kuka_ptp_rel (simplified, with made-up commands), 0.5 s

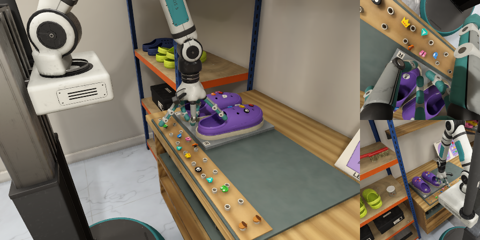R joints 11 29 133 0 17 -83, 424 -68 104, 1 0 -100, 32 95 0, 27, tips 0 -21 147, 111 -36 131, 13 18 147, -12 17 146, -113 -37 129. Torso joints 824. Base. Camera 84 -767 541, 34 80 -49, 91 -41 -5

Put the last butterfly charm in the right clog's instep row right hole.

PTP_REL {A1 0.83, A2 6.96, A3 -0.39, A4 -0.52, A5 -6.63, A6 0.81}
GRIP(27.0)
